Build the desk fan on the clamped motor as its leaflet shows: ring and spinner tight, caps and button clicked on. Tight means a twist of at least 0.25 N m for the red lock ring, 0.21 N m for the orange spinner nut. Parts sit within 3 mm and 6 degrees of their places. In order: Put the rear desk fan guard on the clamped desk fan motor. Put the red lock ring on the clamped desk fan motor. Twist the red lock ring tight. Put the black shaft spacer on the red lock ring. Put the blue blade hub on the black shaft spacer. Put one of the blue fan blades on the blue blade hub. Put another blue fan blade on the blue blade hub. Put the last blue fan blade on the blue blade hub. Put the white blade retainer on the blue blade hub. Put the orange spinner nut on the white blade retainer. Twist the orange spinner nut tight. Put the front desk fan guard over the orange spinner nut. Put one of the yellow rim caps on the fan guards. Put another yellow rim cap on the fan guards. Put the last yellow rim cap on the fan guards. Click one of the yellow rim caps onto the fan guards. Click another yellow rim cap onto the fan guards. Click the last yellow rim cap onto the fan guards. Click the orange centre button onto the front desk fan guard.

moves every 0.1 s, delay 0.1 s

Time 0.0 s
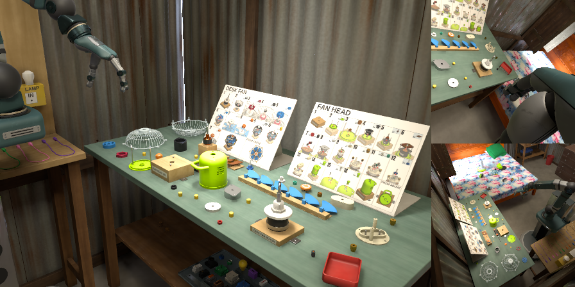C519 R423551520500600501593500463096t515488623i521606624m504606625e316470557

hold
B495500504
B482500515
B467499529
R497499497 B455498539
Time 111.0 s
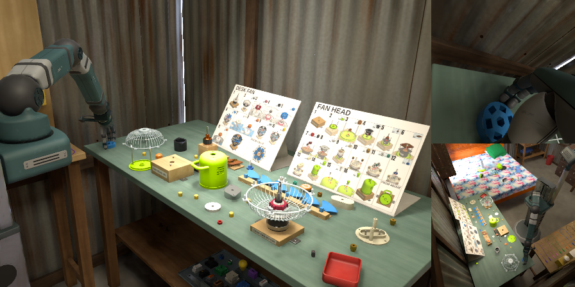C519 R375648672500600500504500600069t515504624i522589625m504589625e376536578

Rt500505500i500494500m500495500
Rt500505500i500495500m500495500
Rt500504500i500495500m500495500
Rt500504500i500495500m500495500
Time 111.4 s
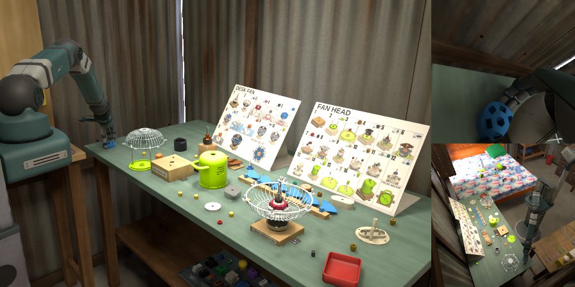C519 R375648671500600500504500600056t515510624i521581625m504582625e376536578

Rt500499500i499500500m500495500
Rt500501500i500499500m501500500
Rt500507500i500497500m500499500
Rt500513499i500493499m500498499
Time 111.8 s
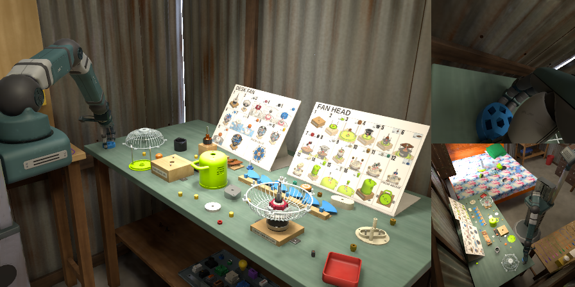C519 R375648671500600500504500600054t515511624i521579625m504580625e376536578

Rt501514498i500492499m500496499
Rt501513499
Rt501514498i499490499m500494499
hold
hold
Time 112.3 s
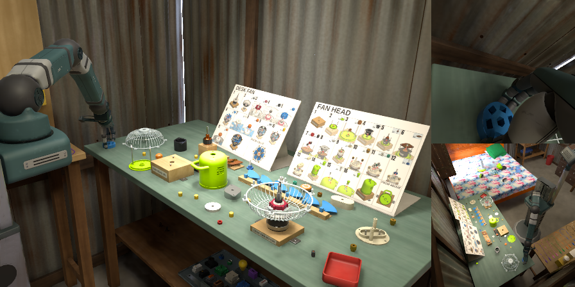C519 R375648671500600500504500600051t515513624i521578625m504580625e376536578

R500497499
R500494499
R500486500
R500477500
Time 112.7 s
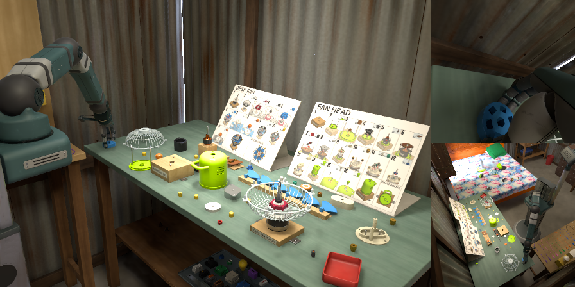C519 R375646671500600500504500600051t515512624i521578625m504579625e376533577

R500465500
R500457500
R500452500
R500450500
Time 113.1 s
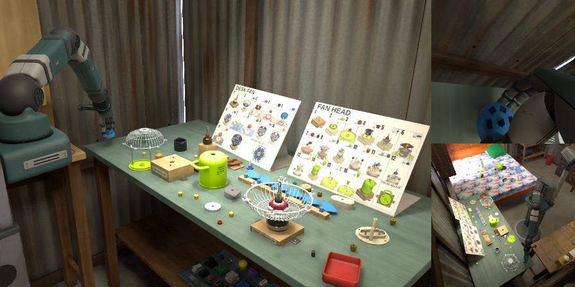C519 R375630671500600500504500600051t515512624i521578625m504579625e375521573

R500449500
R500449499
R500449500
R500449500
